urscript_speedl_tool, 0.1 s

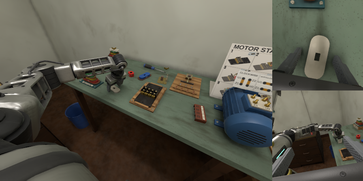R 299 32 94, -89 7 45, 45 3 89, 110. L -140 394 519, -29 92 27, 70 1 72, 70. Base. Head 33 39. Camera 412, 0 63 78, 100 0 0

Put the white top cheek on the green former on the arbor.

speedl(in_tool([0.000, 0.000, 0.000, 0.00, 0.00, 0.00]), a=5) # right
rq_move(0) # right
speedl(in_tool([0.000, 0.000, 0.000, 0.00, 0.00, 0.00]), a=5) # left
rq_move(186) # left
set_base([0.000, 0.000, 0.00])
set_head([0.00, 0.00])
